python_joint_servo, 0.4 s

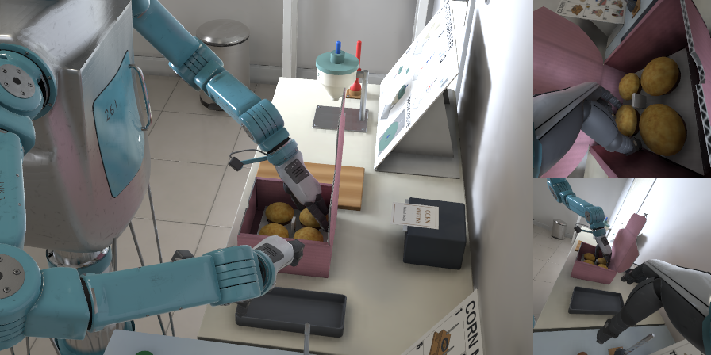R joints 49 69 -64 106 116 -43 -44, 408 -226 990, -9 32 -94, 51 83 23, 96, tips 15 -12 123, 21 102 126, 4 106 125. L joints 29 30 -55 105 14 -60 6, 459 110 861, 26 23 -94, -67 74 0, 45, tips 15 -5 124, 15 -88 125, 6 -43 74. Torso joints 392. Base. Camera 518 -1046 1785, -11 81 -58, 99 13 0
right.servo_j([0.860, 1.212, -1.110, 1.853, 2.024, -0.746, -0.763])
right.gripper.move(0.096)
right.move_thumb(0.015, -0.012, 0.123)
right.move_index(0.021, 0.102, 0.126)
right.move_middle(0.004, 0.106, 0.125)
left.servo_j([0.505, 0.523, -0.964, 1.832, 0.240, -1.041, 0.099])
left.gripper.move(0.045)
left.move_thumb(0.015, -0.005, 0.124)
left.move_index(0.015, -0.088, 0.125)
left.move_middle(0.006, -0.043, 0.074)
torso.move(0.392)
base.move(0.000, 0.000, 0.000)

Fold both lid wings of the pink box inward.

right.servo_j([0.928, 1.071, -1.083, 1.760, 2.027, -0.910, -0.913])
right.move_index(0.021, 0.106, 0.124)
left.servo_j([0.563, 0.575, -0.919, 1.991, 0.346, -1.186, 0.085])
left.move_thumb(0.015, -0.006, 0.124)
left.move_middle(0.006, -0.044, 0.073)
